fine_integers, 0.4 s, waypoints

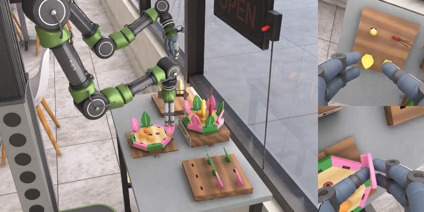R 488 -111 135, -12 -43 -89, -23 -86 45, 0, tips 0 -8 145, 12 9 146, -12 9 147. L 621 294 264, 10 5 -99, 22 -98 -2, 28, tips 0 23 146, 12 -22 147, -12 -22 147. Base. Camera 159 -1406 986, 19 85 -50, 97 -24 -4
48849,-11145,13550,26573,-3499,-835,0,0,-804,14534,1151,905,14648,-1152,898,14679,62097,29392,26417,-30831,-3393,-1690,2765,0,2287,14572,1151,-2189,14688,-1152,-2188,14688,0,0,0

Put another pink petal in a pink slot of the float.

47897,190,12620,25187,-10007,-2260,97,0,317,14014,1151,27,14268,-1152,62,14347,62095,29351,26437,-30808,-3377,-1611,2780,0,2251,14578,1151,-2221,14636,-1151,-2221,14636,-22,2,4
